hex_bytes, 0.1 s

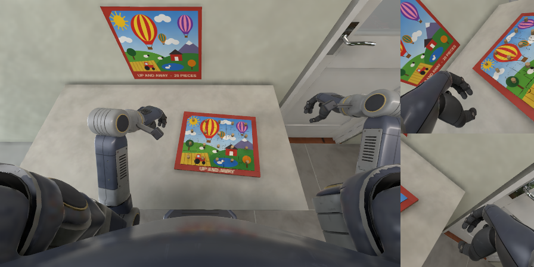R 425 500 345, 0 100 0, 0 0 100, 26, tips 15 27 124, 23 67 125, 6 67 125, -10 40 66, -21 39 60. L -160 522 298, -1 100 0, -36 0 -93, 26, tips 15 -26 124, 24 -67 125, 6 -67 125, -10 -40 66, -21 -39 59. Base. Head 0 62. Camera 637, 0 88 47, 100 0 0

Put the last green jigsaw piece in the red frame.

800800800800800800BBA8008008008008008008008008008008008008008008006C87DB7B67FF804728B94800800800800800800800800800800800800800800800800800800800800
